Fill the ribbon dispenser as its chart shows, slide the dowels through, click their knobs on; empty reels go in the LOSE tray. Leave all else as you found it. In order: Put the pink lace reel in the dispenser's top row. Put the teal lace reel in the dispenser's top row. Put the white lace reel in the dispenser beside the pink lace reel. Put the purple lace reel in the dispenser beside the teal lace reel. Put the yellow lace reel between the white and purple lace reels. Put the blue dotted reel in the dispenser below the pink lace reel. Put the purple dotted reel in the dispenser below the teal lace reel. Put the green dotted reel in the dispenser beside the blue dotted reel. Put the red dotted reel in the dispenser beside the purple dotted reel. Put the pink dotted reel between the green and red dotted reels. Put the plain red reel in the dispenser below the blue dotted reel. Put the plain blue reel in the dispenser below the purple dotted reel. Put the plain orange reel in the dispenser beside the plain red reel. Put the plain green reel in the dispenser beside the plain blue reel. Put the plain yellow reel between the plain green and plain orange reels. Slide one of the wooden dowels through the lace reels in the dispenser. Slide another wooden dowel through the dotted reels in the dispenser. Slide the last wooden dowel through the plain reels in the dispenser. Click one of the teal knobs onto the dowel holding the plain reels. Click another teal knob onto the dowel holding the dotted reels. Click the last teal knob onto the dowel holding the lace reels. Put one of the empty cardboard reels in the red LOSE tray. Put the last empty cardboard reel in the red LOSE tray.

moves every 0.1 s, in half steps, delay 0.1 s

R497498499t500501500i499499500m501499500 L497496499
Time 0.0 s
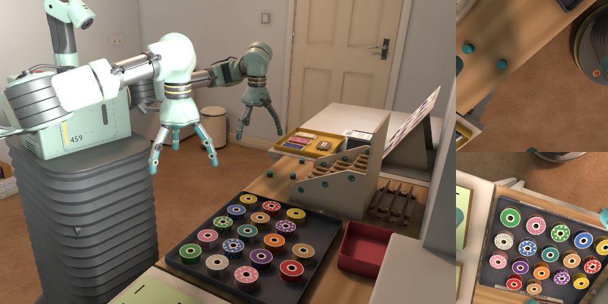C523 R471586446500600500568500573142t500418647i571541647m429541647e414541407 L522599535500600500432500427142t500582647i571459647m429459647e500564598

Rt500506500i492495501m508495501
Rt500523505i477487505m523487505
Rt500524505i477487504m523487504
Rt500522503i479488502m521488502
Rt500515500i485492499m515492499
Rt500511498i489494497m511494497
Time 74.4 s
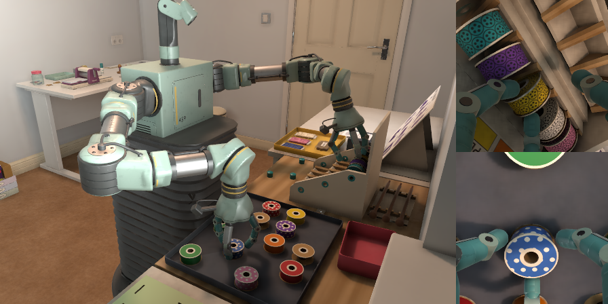C523 R503641435500600500529500596057t500464647i531518647m468518646e435579417 L598609506532593480423537551051t500553647i522490648m479488648e574558588

Li500499499
Li501498499m500500499
Li501498499
Lm499500499
hold
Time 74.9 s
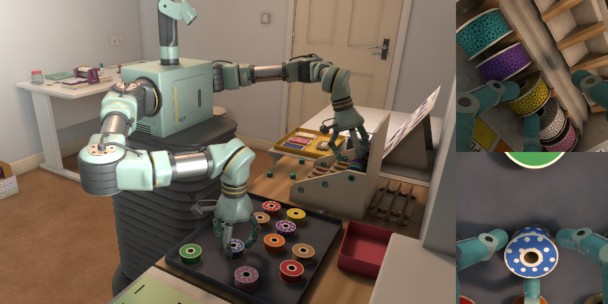C523 R503641435500600500529500596057t500464647i531518647m468518646e435579417 L598609506532593480423537551051t500553647i521489647m480488647e574558588

hold
hold
Rt500504500i496498500m503498500 L497486502
Rt500505500m504498500 L493474504
R499494503t500505500i496497500 L485454507498500501500
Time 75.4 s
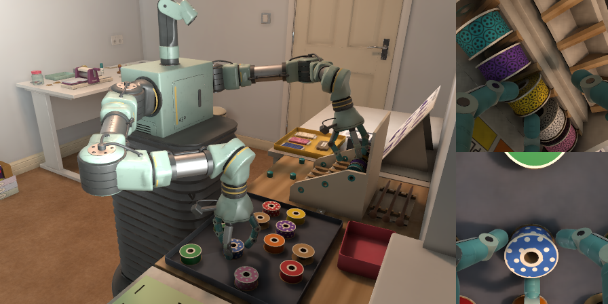C523 R503641435500600500529500596055t500465647i531518647m469518646e435579417 L598609506532593480423537551052t500553647i521488647m479488647e574558588

R499488503t500501500i500499500m500500501 L475440509497500502500
R500470504t500504498i494496498m505497498 L457440510490500506500
R503450508502500499500t500509497i489493496m511493496 L439450507481498512500e501488528
R514432522509500495500t500512496i485491494m514491494 L418468504473498517500
R528422541515500491500i486492495m513492496 L401484500467498523500
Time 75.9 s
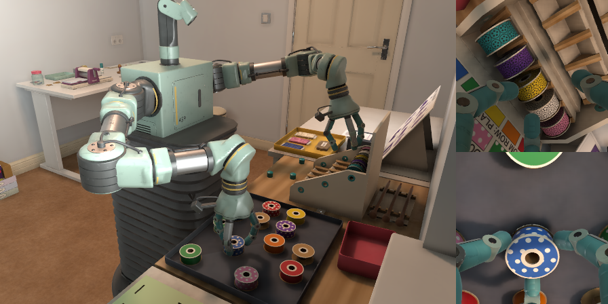C523 R503638436500600500529500596049t500468646i528516646m471517646e435577417 L592599506530593476422538549052t500553647i521488647m479488647e574552591

R547424568524500485500 L391494499464500525500
R562430589532500480500 L387500497462500526500
R571438604537500477500 L386502498460500527500
R577442610541500475500 L386502495459500525500
R579444613543500474500 L385502496460498527500
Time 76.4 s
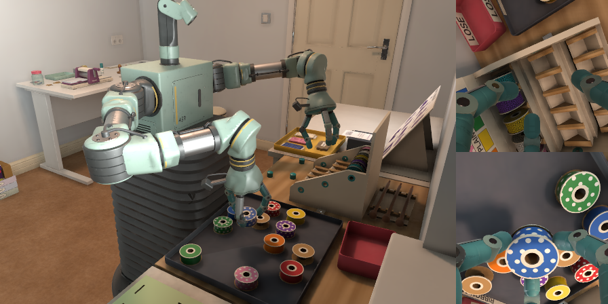C523 R511625447508599514528485595049t500468646i528516646m471516646e440572417 L574598505517588457416536540052t500553647i521488647m479488647e575557600

R580444615544500473500 L385502496460498527500
R582446617544500473500 L386504495462500526500
R580446615544500473500 L394506493463500523500
R577450610541500472500 L410510488468500520500
R571454600538500474500 L429514480474500516500
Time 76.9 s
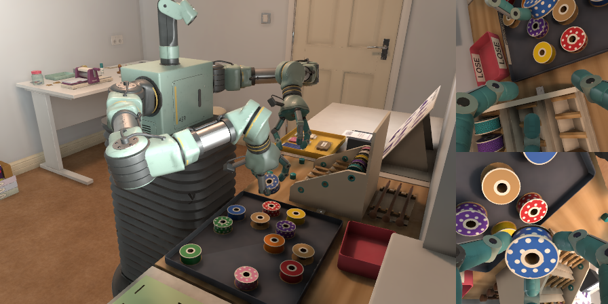C523 R528614470525588541523453586048t500468646i528516646m471516646e450577420 L551598503504575434410531530052t500553647i521488647m479488647e575566606

R556462578530500479500 L454520475
R540472557522502486500 L473524472
R523482533514502492500 L489520474497500502500
L495516480
hold
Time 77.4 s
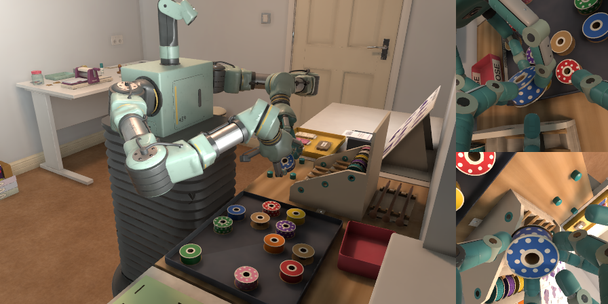C523 R541606488537572559515433573048t500468646i528516646m471516646e458583424 L540603498498566425407527526052t500553647i521488647m479488647e575575602

hold
L497500499
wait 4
R496498500 L497498499
hold
hold
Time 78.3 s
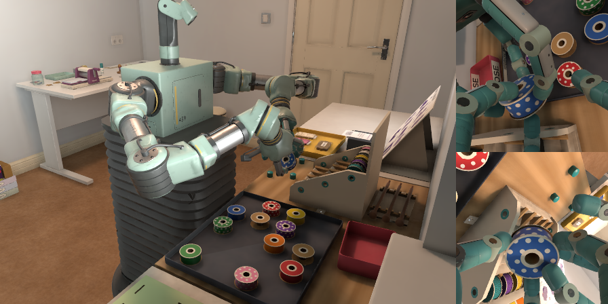C523 R541606488537571560514432571048t500468646i528516646m471516646e458583424 L540604496498566425407527526052t500553647i521488647m479488647e575577601

R498498501
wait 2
Li497502501m503502501
hold
Li496502500
Li495503499m504502500
Li494503498m504502499
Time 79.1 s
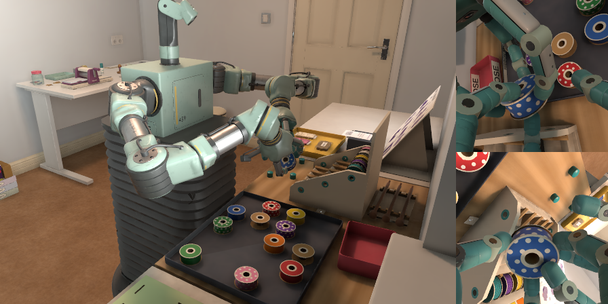C523 R541606488537571560514432572048t500468646i528516646m472516646e458583424 L540604496498566425407527526047t500553647i519490648m481490648e575577600

Li494502498m505502499
Lm505502499
Lm506502499
Lm507501498
Lm508502497
Lm509501497
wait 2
Rt500505499i493496498m507496498
Rt500501500i499500500m501500500
Rt500499500i501501500m499501500
Rt500497500i502501500m498501500
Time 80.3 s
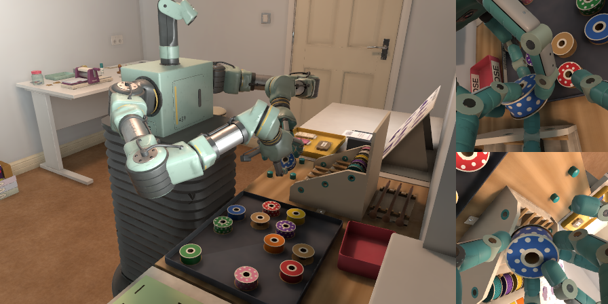C523 R541606488537571560514432572051t500467647i529516646m471517646e458583424 L540604496498566425407527526046t500553647i519490648m483490648e575577600

Rm498501500
hold
R496494498
R493488493
R486476481498500501500 L500498504502500499500
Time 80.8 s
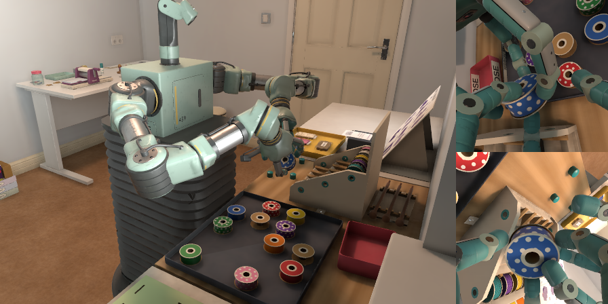C523 R541606488537571560514432571055t500464647i531517646m469518646e458583424 L540604496498566425407527526046t500553647i519491648m483490648e575577600

R478466469497502502500 L505500509503500498500
R476468458494508506500 L523502521510500494500
R480484453491516512500i501501500 L544502536519500488500
R488506454485524521500 L570498553531500481500
R494530457482530528500t500499500 L593494567543500474500
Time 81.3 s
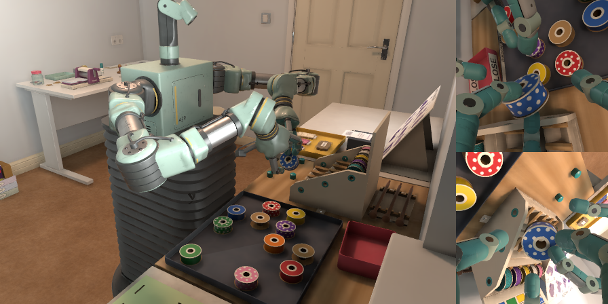C523 R537602481537574556521435573055t500464647i531518646m469518646e454578421 L544605499500570429408528528046t500553647i519491648m483490648e575574602

R500544458477534531500 L607490577551500468500
R503552458476538534500 L614488582556500465500
R503554458476538534500 L615488584560500463500e494430506
R503554458476538534500 L618488584560500463500
R503554458475538532500 L617490583558500464500
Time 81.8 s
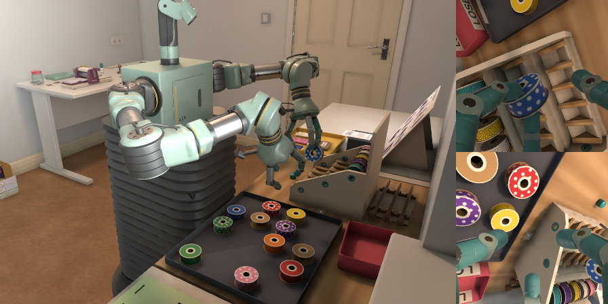C523 R538611472530588535551454573057t500463647i531518646m469518646e456572422 L566604515518589457416536540046t500553647i519491648m483490648e574559608

R504554457473538533500 L614492578556500465500
R505556459473538533500 L600502567549500469500
R505556459474538535500 L583514550539500476500
R504554460476538534500 L561528530527498483500
R504550460477536531500 L542540511
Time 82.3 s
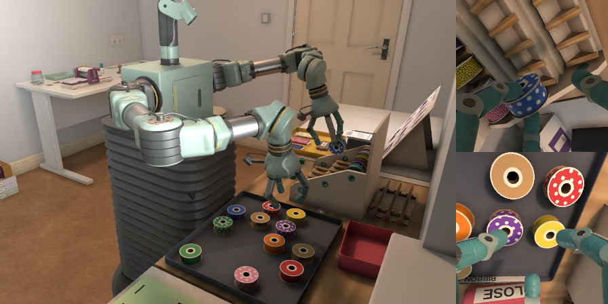C523 R538623463515598513576480562057t500463647i531518646m469518646e464566425 L587605530536592488423537552046t500553647i519491648m483490648e573551607

R503542467481530526500 L526542500
R501532476484524519500 L514534496502500496500
R499520484 L505522497
R497510492494508506500
L497502499
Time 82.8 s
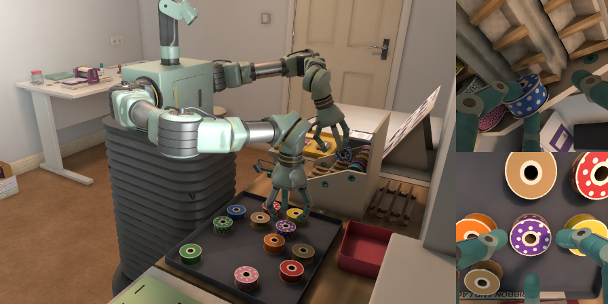C523 R539631457501600501588499548057t500463647i531518646m469518646e473564430 L593612530540592493424537554046t500553647i519491648m483490648e574555605

hold
hold
R498502501 L498500501
R498508501 L498504501500502500500
R498520501 L498512501
R498530501 L498518501500504500500
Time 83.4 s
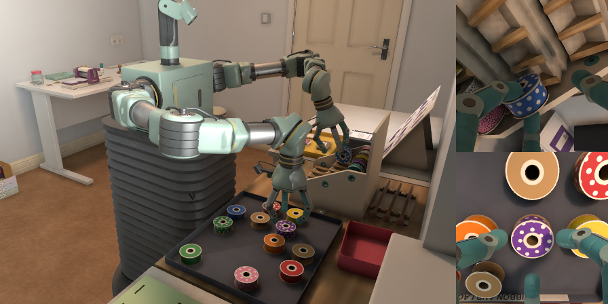C523 R539632456500600500588500547057t500463647i531518646m469518646e473565431 L593613530540592493425537554046t500553647i519491648m483490648e574556605

R498536501 L498522501502504499500
R498538501 L498522501502504499500
R498532501 L498518501502504499500
R498524501 L498512501
L498506501
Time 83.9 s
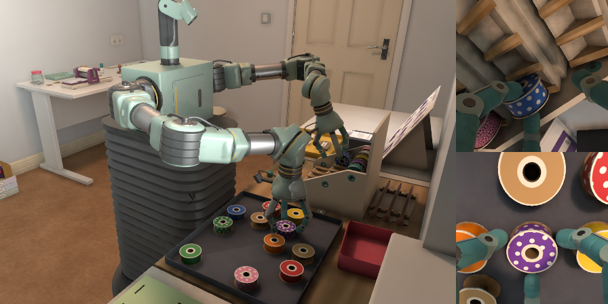C523 R539640456500600500588500547057t500463647i531518646m469518646e474569431 L593618530540592493426537556046t500553647i519491648m483490648e575559605

hold
hold
hold
Li502499500m496498500
Li504498500m497498499
hold
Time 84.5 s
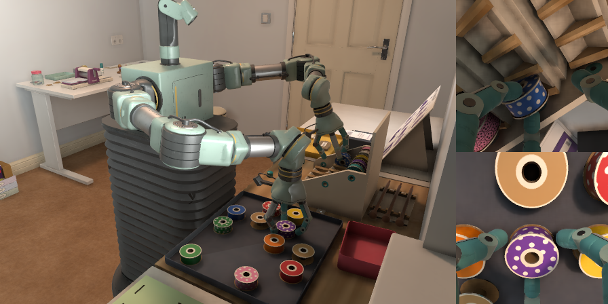C523 R539641456500600500588500547057t500463647i531518646m469518646e474571431 L593619530540591492426537557047t500553647i520491648m483490648e575560605

Li502499500m497498500
Li500499499m498499500
Li499499499
hold
hold
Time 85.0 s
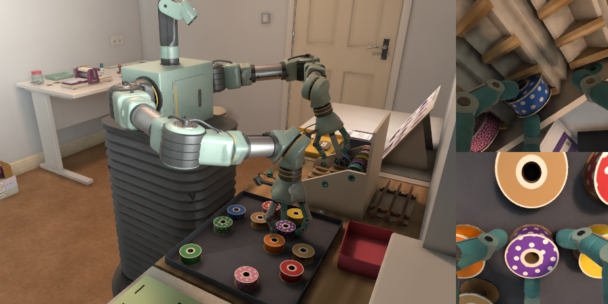C523 R539641456500600500588500547057t500463647i531518646m469518646e474571431 L593619530540591492426537557052t500553647i522488647m479488647e575560605

hold
Rt500505500i496498500m504498500 L496486500
L491474501
R497494499t500505500i496498500m504498500 L481454500498500501500
R497488499t500502500i498499500m502499500 L472438496495500503500
R498470501t500506498i493496498m507495498 L451434486485500509500
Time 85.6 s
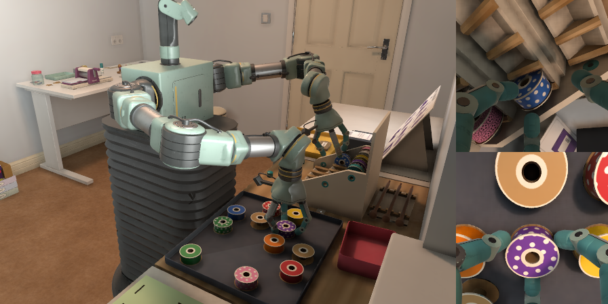C523 R539641456500600500588500547051t500467647i529517647m471517647e474571431 L591615530539592492426537556052t500553647i522488647m479488647e574558605

R499450506502496496500t500510496i487492495m512492495 L432438474473500517500
R498430515506490491500t500511496i486491495m514491495 L409450460462498526500
R497420530513480483500 L393462449453498531500
R499418548520468471500i487492495e460500478 L383472441448498534500e504534514
R498424562528456462500 L381478437445498536500
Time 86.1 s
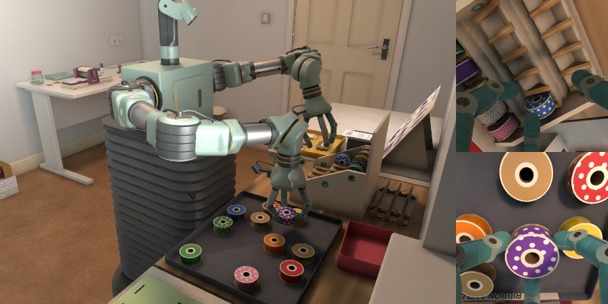C523 R539630459506600504585493553049t500468646i528516646m472516646e472566429 L576605523527592472420537548052t500553647i522488647m479488647e574553608

R499428574533448454500 L380478435443498537500
R499432578535444450500 L380478435443498537500
R500434580537442449500 L381480437444498535500
R500436580537442449500 L387484438446498534500
R502438576535446450500 L403492442455500530500
